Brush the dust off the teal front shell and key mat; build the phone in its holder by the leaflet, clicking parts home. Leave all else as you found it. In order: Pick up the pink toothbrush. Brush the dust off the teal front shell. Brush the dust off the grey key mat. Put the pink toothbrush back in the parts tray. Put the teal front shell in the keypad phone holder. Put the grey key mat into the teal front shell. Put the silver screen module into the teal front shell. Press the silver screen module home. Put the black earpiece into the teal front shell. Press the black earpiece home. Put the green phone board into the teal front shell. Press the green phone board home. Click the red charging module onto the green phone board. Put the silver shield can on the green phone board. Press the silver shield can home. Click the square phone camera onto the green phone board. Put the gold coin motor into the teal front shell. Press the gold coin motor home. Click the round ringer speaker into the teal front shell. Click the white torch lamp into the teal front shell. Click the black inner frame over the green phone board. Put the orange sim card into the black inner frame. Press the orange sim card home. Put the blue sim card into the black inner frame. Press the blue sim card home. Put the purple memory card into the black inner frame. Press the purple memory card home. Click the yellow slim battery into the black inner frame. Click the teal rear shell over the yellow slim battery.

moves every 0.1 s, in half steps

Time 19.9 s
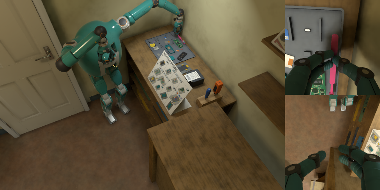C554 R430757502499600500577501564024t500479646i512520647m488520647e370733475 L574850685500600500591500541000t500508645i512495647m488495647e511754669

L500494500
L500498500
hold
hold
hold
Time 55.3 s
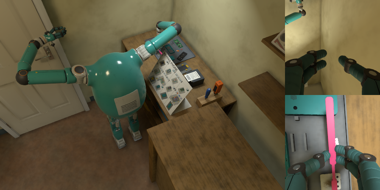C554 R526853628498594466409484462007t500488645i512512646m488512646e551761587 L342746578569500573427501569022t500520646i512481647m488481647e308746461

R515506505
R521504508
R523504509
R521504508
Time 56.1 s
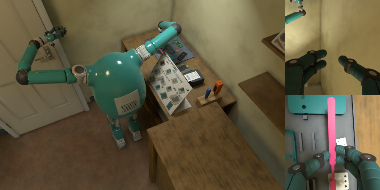C554 R529854630498594467409484462007t500488645i512512646m488511646e551762588 L342746578569500573427501569022t500520646i512481647m488481647e308746461

R472496488
R475496491
R481498492
hold
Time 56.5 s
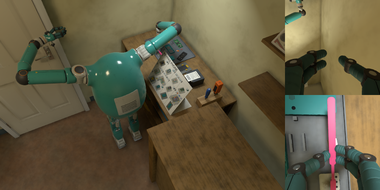C554 R525853628498594467409484462007t500488645i512512646m488511646e551761587 L342746578569500573427501569022t500520646i512481647m488481647e308746461

R496500499
hold
hold
hold
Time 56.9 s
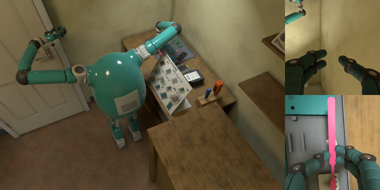C554 R525853628498594467409484462007t500488645i512512646m488511646e551761587 L342746578569500573427501569022t500520646i512481647m488481647e308746461

R507500506496498497500
R516500510493498496500
R524502513
R528504514
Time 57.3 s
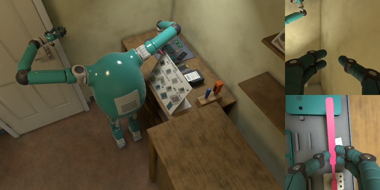C554 R528853630499593464409484462007t500488645i512512646m488512646e550763589 L342746578569500573427501569022t500520646i512481647m488481647e308746461

R526504512
R519504506
R502502500
R487500493
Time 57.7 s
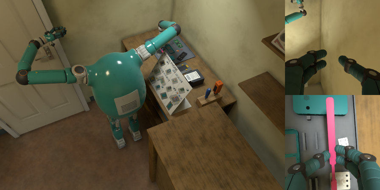C554 R531854631499593464409484462007t500488645i512512646m488511646e550764589 L342746578569500573427501569022t500520646i512481647m488481647e308746461

R476498489
R472496488
R475496491
R483498492
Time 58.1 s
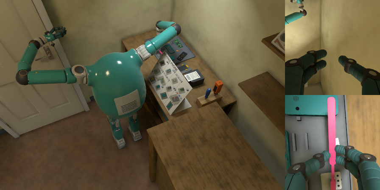C554 R526853629500593464409485462007t500488645i512512646m488511646e551763589 L342746578569500573427501569022t500520646i512481647m488481647e308746461

R498500500
R513502505
R523504509
R528506512e495502505
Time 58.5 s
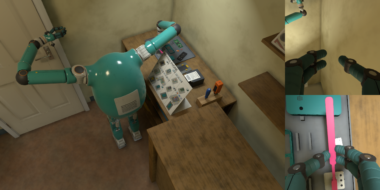C554 R529853630499593464409485462007t500488645i512512646m488512646e551763589 L342746578569500573427501569022t500520646i512481647m488481647e308746461

R526506512
R518504510
R510506502
hold
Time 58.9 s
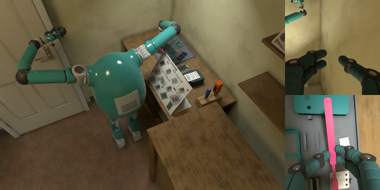C554 R532854631499593464409484461007t500488645i512512646m488512646e550764589 L342746578569500573427501569022t500520646i512481647m488481647e308745461

R502500500
hold
R498502498500500498500
R488502491507502487500
R477504485513502476500
